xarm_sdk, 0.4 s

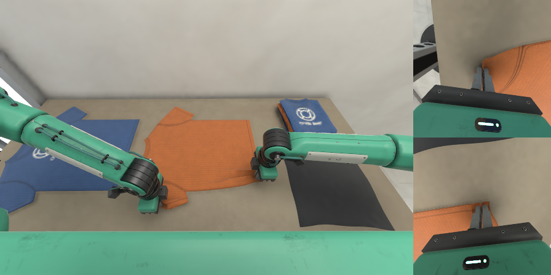R 404 -198 815, 0 0 -100, -100 -1 0, 4. L 304 165 814, -1 0 -100, 100 1 -1, 4. Base. Head 0 52. Camera 128 0 1406, 61 0 -79, 0 -100 0
right.set_servo_cartesian([403.8, -197.6, 814.5, -179.8, 0.2, -89.6])
right.set_gripper_position(32)
left.set_servo_cartesian([304.3, 164.8, 814.3, -179.7, -0.3, 90.5])
left.set_gripper_position(31)
base.move(0.0, 0.0, 0.0)
head.move(-0.1, 51.9)

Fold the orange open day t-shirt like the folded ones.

right.set_servo_cartesian([410.0, -197.8, 825.0, -179.8, 0.2, -89.6])
right.set_gripper_position(0)
left.set_servo_cartesian([316.9, 164.6, 839.0, -179.7, -0.3, 90.4])
left.set_gripper_position(0)
base.move(0.0, 0.1, 0.0)
